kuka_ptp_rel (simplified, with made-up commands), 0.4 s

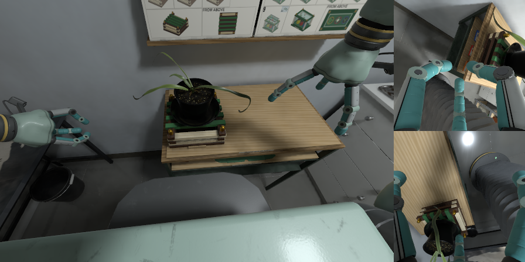R joints 121 68 -91 125 -114 134 58, 340 -327 444, 0 0 -100, -67 74 0, 142, tips 0 -93 140, 80 46 140, -81 47 140. L joints 100 93 -95 137 103 -65 -146, 398 332 341, 53 -34 -78, 68 -39 63, 30, tips 0 23 146, 20 -11 147, -19 -11 146. Torso joints 432. Base. Head -6 54. Camera 96 -7 707, 58 -6 -82, -10 -100 0

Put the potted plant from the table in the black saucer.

END
